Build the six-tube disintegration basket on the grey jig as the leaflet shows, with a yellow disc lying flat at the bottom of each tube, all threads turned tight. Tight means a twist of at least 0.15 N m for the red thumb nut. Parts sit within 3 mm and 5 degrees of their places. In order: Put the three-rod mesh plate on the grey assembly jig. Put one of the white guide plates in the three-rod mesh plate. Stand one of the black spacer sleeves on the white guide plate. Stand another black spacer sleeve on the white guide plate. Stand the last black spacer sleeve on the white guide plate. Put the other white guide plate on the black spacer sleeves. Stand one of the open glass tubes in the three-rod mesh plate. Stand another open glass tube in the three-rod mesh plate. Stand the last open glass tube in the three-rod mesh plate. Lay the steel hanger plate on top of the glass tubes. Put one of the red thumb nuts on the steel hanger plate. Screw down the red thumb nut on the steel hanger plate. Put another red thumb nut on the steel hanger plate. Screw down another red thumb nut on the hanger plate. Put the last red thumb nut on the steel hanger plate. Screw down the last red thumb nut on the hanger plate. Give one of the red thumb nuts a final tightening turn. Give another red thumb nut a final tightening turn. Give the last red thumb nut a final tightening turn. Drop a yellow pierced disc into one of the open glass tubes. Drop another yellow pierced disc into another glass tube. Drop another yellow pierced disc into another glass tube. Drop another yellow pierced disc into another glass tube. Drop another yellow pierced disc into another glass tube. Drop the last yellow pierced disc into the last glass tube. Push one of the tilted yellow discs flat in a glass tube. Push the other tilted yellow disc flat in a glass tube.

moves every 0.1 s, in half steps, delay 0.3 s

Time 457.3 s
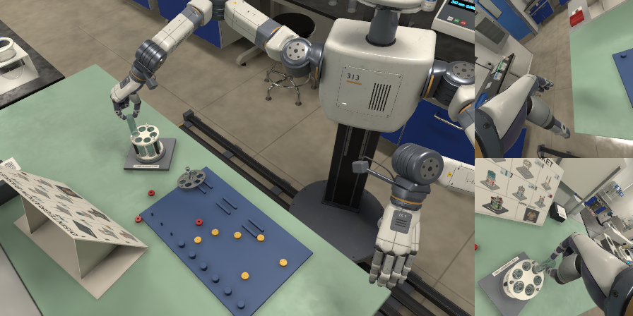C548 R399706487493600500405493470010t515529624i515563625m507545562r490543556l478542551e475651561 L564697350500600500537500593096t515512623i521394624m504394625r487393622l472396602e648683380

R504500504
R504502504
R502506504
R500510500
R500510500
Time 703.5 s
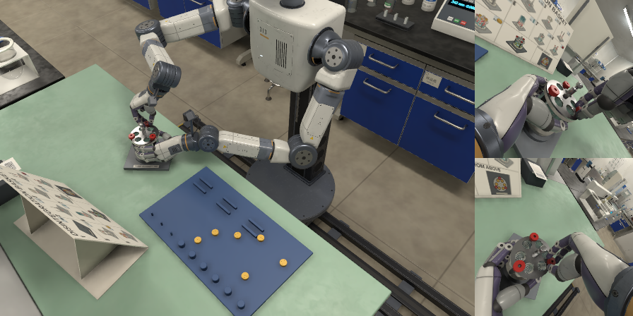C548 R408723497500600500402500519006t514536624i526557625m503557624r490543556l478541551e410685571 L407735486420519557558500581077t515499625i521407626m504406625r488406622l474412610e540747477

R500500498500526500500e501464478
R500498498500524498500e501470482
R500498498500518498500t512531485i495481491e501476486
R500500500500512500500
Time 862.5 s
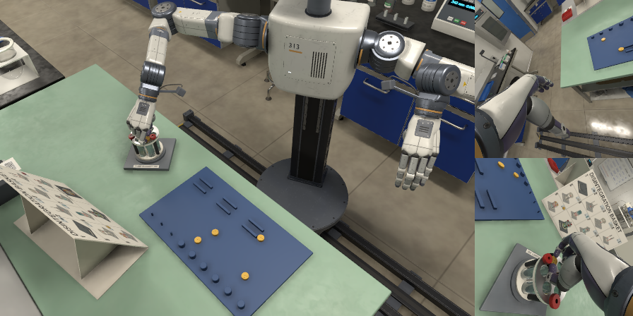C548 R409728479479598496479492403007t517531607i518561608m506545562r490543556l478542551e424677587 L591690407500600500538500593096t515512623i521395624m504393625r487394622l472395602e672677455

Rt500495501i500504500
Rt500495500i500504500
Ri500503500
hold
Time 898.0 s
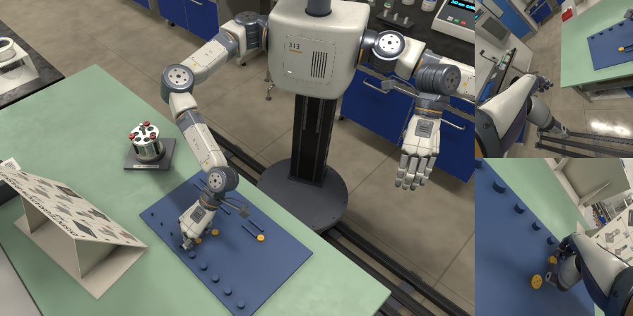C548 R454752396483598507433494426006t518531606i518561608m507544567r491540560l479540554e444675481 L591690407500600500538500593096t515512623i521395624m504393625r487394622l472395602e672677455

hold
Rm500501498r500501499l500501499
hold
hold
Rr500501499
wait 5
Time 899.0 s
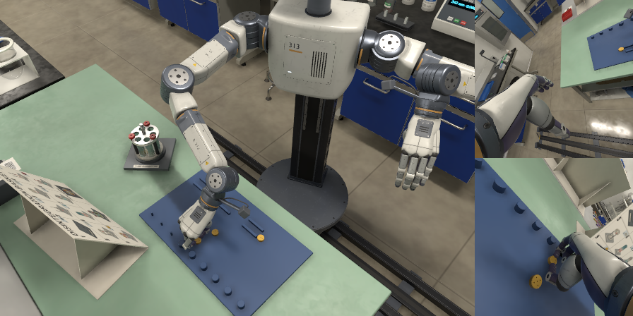C548 R454752396483598507433494426006t518532606i518561608m507545562r490542556l478542551e444675481 L591690407500600500538500593096t515512623i521395624m504393625r487394622l472395602e672677455

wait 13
R496482506500504500500
R491462516500512500500
R474446543500526500500
R459442570500538500500
R443442594500548500500e450462552
R436444606500554500500e450462556
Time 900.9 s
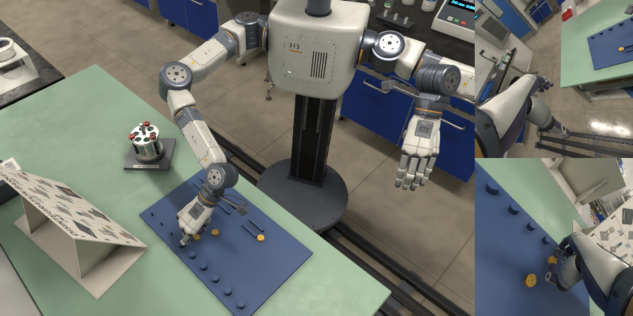C548 R452748398483598508430494429006t518531606i518561608m507545562r490542556l478542551e443673482 L591690407500600500538500593096t515512623i521395624m504393625r487394622l472395602e672677455

R432448613502556500500e452466560
R432450615502558500500e452474566
R432452615502558498500e453476574
R430452617502558500500
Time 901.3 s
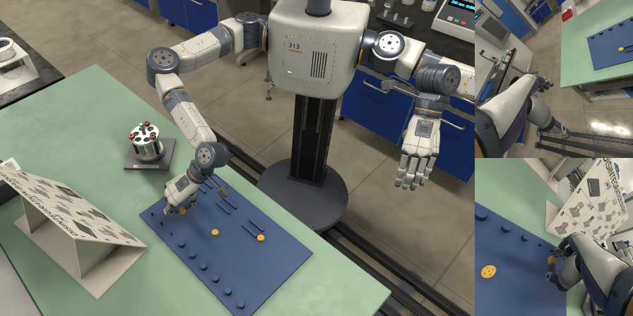C548 R442737416487598512411493455006t518531606i518561608m507545562r490542556l478542551e434666491 L591690407500600500538500593096t515512623i521395624m504393625r487394622l472395602e672677455

R430456619502556500500
R430456619502556500500e463476585
R428458619502558500500e469468587
R428460621502558500500e477462585
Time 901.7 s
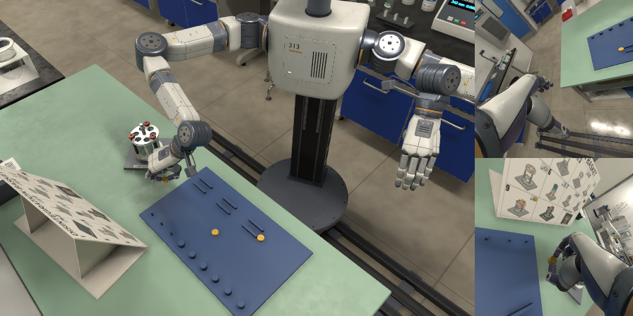C548 R428727439493598516401494492006t518531606i518561608m507545562r490542556l478542551e425662505 L591690407500600500538500593096t515512623i521395624m504393625r487394622l472395602e672677455

R428464623502558500500e477476593
R428468621502558500500e479492595
R430474617502556500500e483502593
R436484608502550498500e491496582
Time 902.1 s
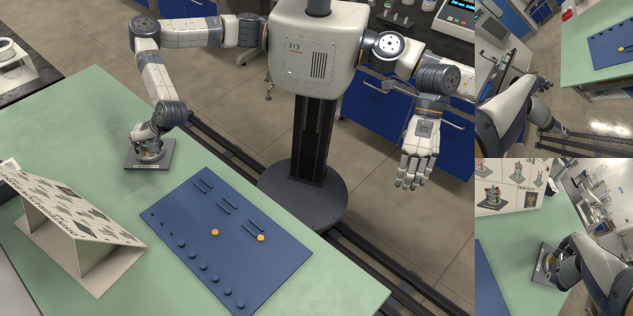C548 R415719462499599517405494529006t518531606i518561608m507545562r490542556l478542551e418657522 L591690407500600500538500593096t515512623i521395624m504393625r487394622l472395602e672677455

R453504580502538500500e496496556
R470524551502526500500e497506532
R487542522e498510506
R494546506
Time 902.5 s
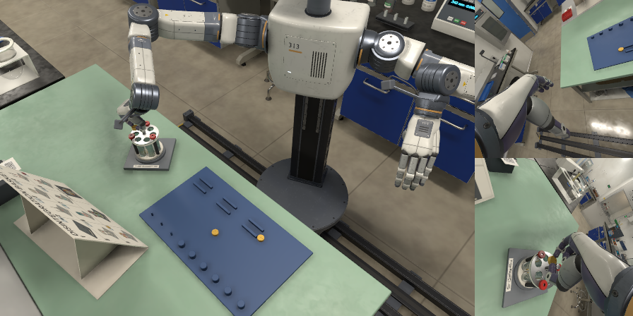C548 R402715484506598516420495560006t518531606i518561608m507545562r490542556l478542551e415656540 L591690407500600500538500593096t515512623i521395624m504393625r487394622l472395602e672677455

R498532500
hold
hold
hold
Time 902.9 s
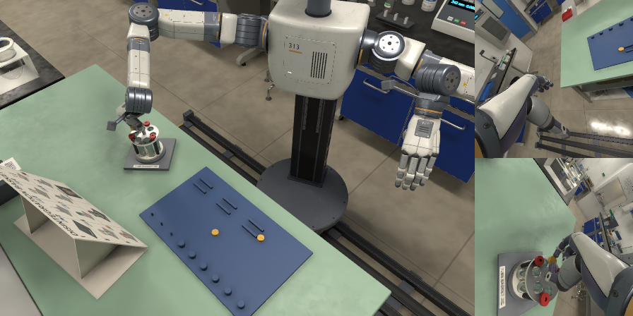C548 R400722488507598517426494566006t518531606i518561608m507545562r490542556l478542551e415657544 L591690407500600500538500593096t515512623i521395624m504393625r487394622l472395602e672677455

hold
hold
hold
hold
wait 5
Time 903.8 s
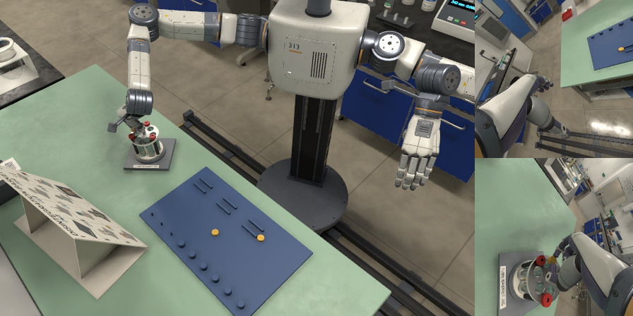C548 R400723488507598517425494566006t518531606i518561608m507545562r490542556l478542551e415657543 L591690407500600500538500593096t515512623i521395624m504393625r487394622l472395602e672677454

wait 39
R502502500
R502504500502502500500
R504506500504502500500
R502508500
R502508500
R500510500
R500508500
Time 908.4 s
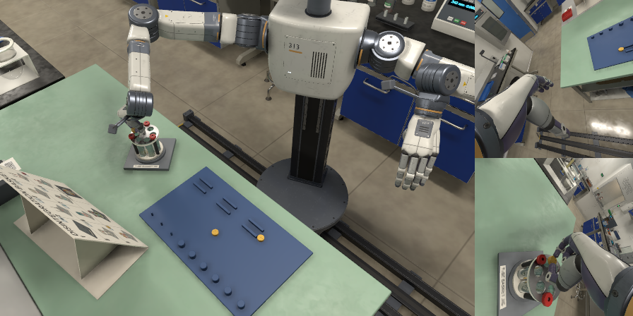C548 R400724488507598518426493567006t518531606i518561608m507545562r490542556l478542551e415657542 L591690407500600500538500593096t515512623i521395624m504393625r487394622l472395602e672677454

R500510500
R500508500
R500508500
R500508500
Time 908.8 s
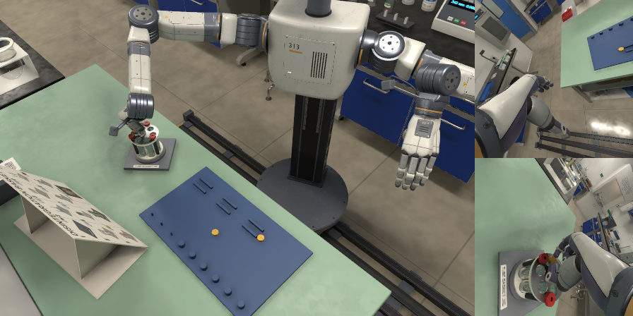C548 R400726488507598519426493567006t518531606i518561608m507545562r490542556l478542551e415658542 L591690407500600500538500593096t515512623i521395624m504393625r487394622l472395602e672677454

R500510500
R500510500
R500510500
R500508500
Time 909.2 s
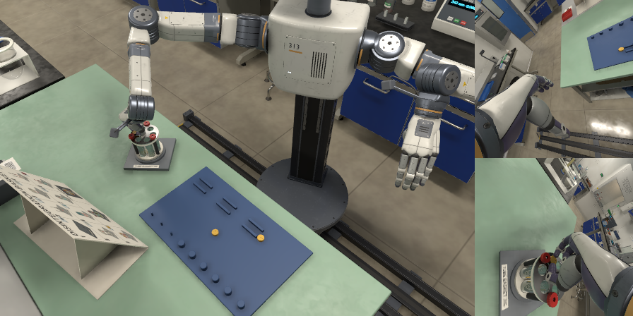C548 R400727488507598518426493567006t518531606i518561608m507545562r490542556l478542551e415658541 L591690407500600500538500593096t515512623i521395624m504393625r487394622l472395602e672677454

R500500500
Rt501505498r500501500
hold
hold
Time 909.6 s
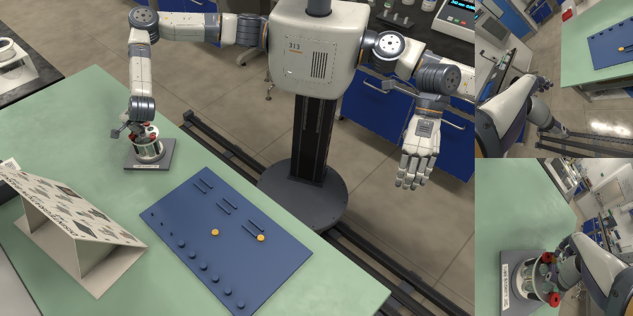C548 R400728488507598518426493567006t518532606i518561608m507545562r490542556l478542551e415659541 L592690407500600500538500593096t515512623i521395624m504393625r487394622l472395602e672677454

hold
hold
hold
hold
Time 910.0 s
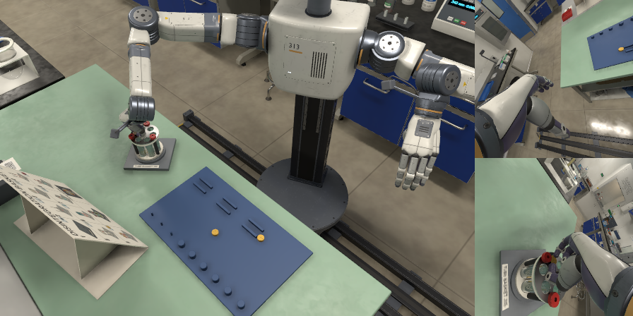C548 R400728488507598518426493567006t518532606i518561608m507545562r490543556l478542551e415659541 L591690407500600500538500593096t515512623i521395624m504393625r487394622l472395602e672677454

Rt500505498
Rt500502499i501496498
Rt500499500i500501500
Rt500497500i500502500
Rt500495500i499504500
Rt500495502i499504500
Rt500496501
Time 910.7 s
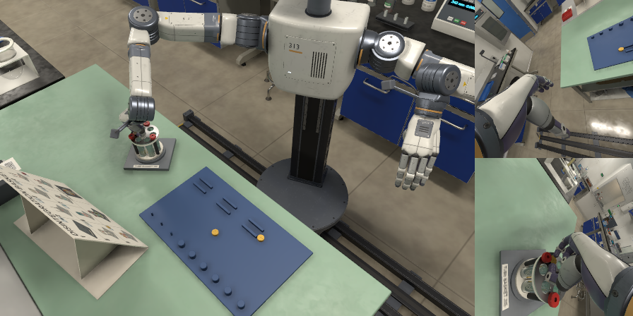C548 R400728488507598518426493567007t518531606i518562608m507545562r490543556l478542551e415659541 L591690407500600500538500593096t515512623i521395624m504393625r487394622l472395602e672677454

Rt500497500
hold
hold
hold
